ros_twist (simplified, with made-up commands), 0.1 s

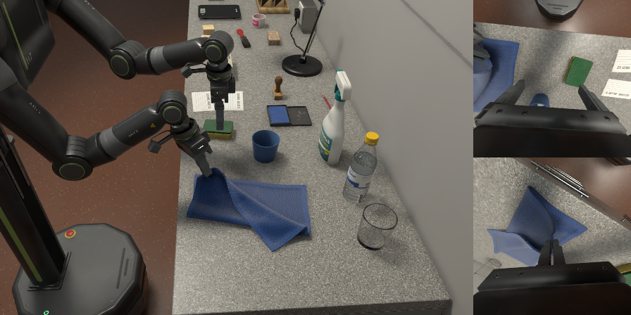R 557 -189 989, 34 -8 -94, -49 83 -25, 4. L 600 -15 1051, 0 0 -100, 0 100 0, 110. Camera 574 -953 1716, 6 74 -67, 100 -7 2

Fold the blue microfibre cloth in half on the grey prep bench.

right_twist: {linear: {x: -0.003, y: 0.035, z: -0.118}, angular: {x: -0.15, y: 0.13, z: 0.50}}
right_gripper: {position: 0.005}
left_twist: {linear: {x: -0.001, y: 0.003, z: 0.001}, angular: {x: 0.00, y: 0.00, z: 0.00}}
left_gripper: {position: 0.110}
